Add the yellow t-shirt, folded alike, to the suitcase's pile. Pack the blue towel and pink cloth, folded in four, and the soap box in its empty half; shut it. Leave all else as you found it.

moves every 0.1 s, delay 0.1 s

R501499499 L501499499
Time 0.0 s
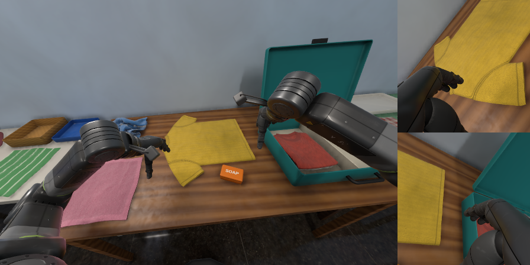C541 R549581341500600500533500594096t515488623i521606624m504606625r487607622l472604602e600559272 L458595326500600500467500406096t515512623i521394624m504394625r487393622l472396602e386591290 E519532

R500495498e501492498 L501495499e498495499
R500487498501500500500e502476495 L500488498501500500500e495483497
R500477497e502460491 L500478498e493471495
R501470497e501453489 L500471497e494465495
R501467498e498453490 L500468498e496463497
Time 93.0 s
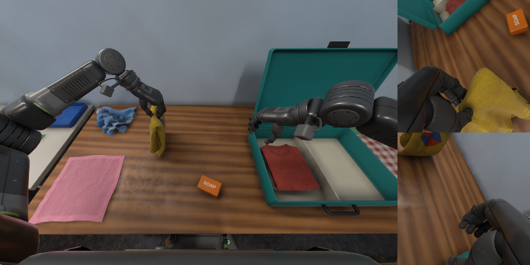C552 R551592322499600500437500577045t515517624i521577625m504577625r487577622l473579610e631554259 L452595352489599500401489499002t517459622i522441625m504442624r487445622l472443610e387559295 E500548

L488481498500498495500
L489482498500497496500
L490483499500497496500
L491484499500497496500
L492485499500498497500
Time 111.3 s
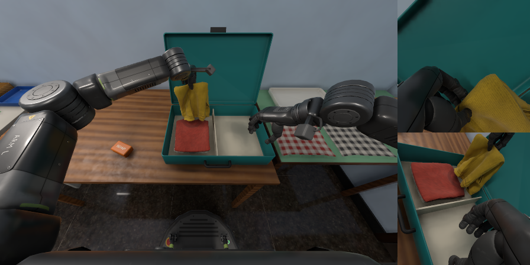C552 R551592322500600500437500577045t515517624i521577625m504577625r487577622l473579610e631553259 L491589391504597524486524404002t514458622i521441625m504442624r487445622l472444609e418553314 E500548

L499508507
L499506505
L499503503
hold
hold
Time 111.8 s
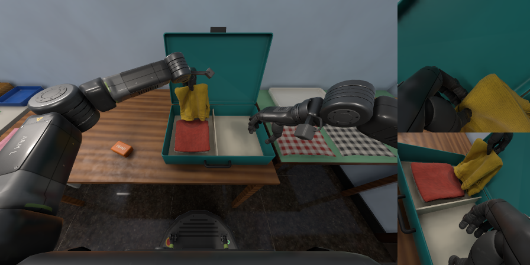C552 R551592322500600500437500577045t515517624i521577625m504577625r487577622l473579610e631553259 L491592393504597524485524404002t514458622i521441625m504442624r487445622l472444609e419555314 E500548

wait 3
L499499496
L499500493501501500500
L499501491502501500500
L499501490
L499501489502500499500e493499498
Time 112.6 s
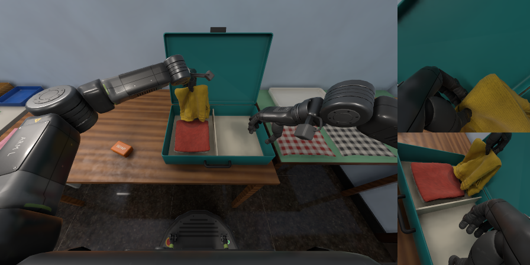C552 R551592322500600500437500577045t515517624i521577625m504577625r487577622l473579610e631553259 L491592391504597526484526405002t514458622i521441625m504442624r487445622l472444609e417555313 E500548

L499501488502500499500
L499502486503500499500
L499502485
L498503484502500500500
L499503484503500500500
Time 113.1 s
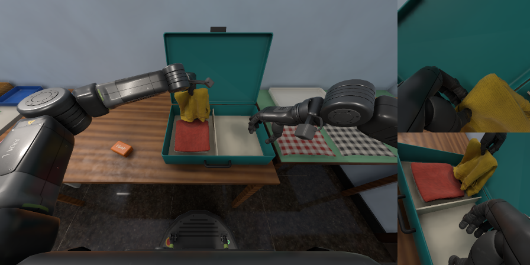C552 R551592322500600500437500577045t515517624i521577625m504577625r487577622l473579610e631553259 L491593385505595529485530406002t514458622i521441625m504442624r487445622l472444609e413556312 E500548

L499504483503500500500
L499504482503500499500
L499504480503500499500
L499504479503500499500
L498504479503500500500e493503496
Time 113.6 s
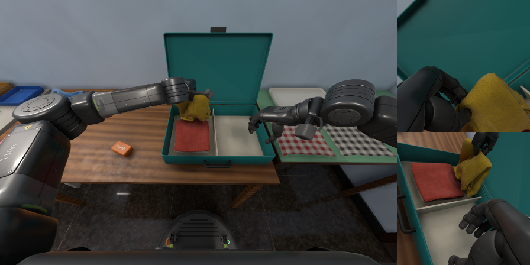C552 R551592322500600500437500577045t515517624i521577625m504577625r487577622l473579610e631553259 L491596376506594534485535408002t514458622i521441625m504442624r487445622l472444609e409559310 E500548

L499505479502500500500e494503497
L499506479e495504497
L499508478501500500500e495506497
L499508478
L499511477500499500500
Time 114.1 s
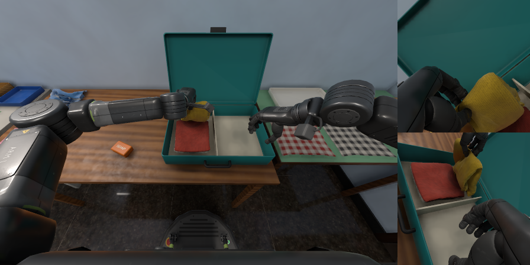C552 R551592322500600500437500577045t515517624i521577625m504577625r487577622l473579610e631553259 L491600365506593537485538409002t514458622i521441625m504442624r487445622l472444609e406562308 E500548

L499512477
L498514478
L498514479500499500500
L499515479
L499514481e500508498
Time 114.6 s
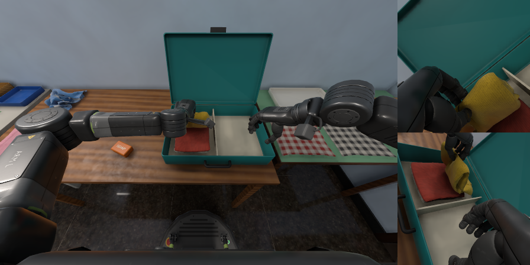C552 R551592322500600500437500577045t515517624i521577625m504577625r487577622l473579610e631553259 L491606356505593537487537408002t514458622i521441625m504442624r487445622l472444609e405567307 E500548

L499514482e500507498
L499513485499499500500e500507499
L499513485e501508499
L499512486498499500500
L499512487497500500500
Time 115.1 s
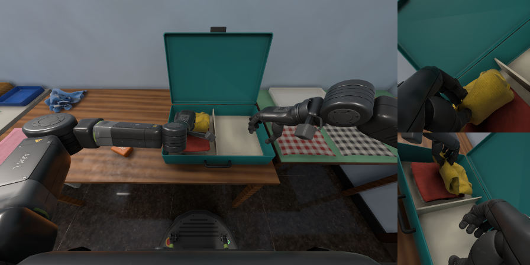C552 R551592322500600500437500577045t515517624i521577625m504577625r487577622l473579610e631553259 L491614348505593535488536407002t514458622i521441625m504442624r487445622l472444609e405571306 E500548

L499511489497500500500
L499511490497500501500
L499510490497499501500
L500510491496499500500
L500509492496500500500
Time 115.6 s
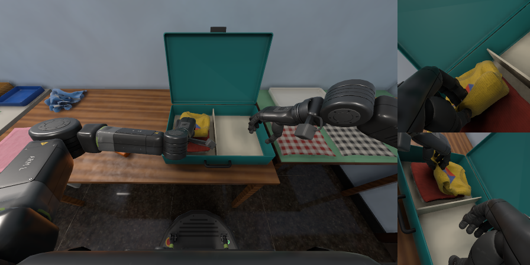C552 R551592322500600500437500577045t515517624i521577625m504577625r487577622l473579610e631553259 L491619344504595531488531406002t514458622i521441625m504442624r487445622l472444609e406574306 E500548

L499508494496500500500
L499507494497500500500
L499507495497500500500
L499506495
L499505496498500501500t502490497
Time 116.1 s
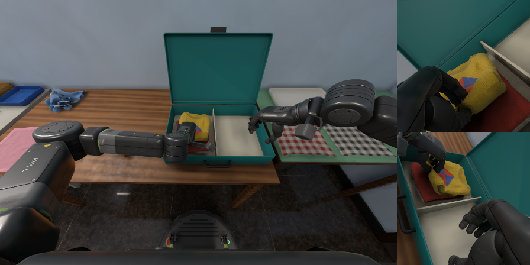C552 R551592322500600500437500577045t515517624i521577625m504577625r487577622l473579610e631553259 L491623341503597525488526404002t514458622i521441625m504442624r487445622l472444609e406576305 E500548

hold
L499500499499500500500m500504499r500501499
Li499509497
L499499499i499510497
hold
Lt502489496r500501500l500501500
Lm501505498
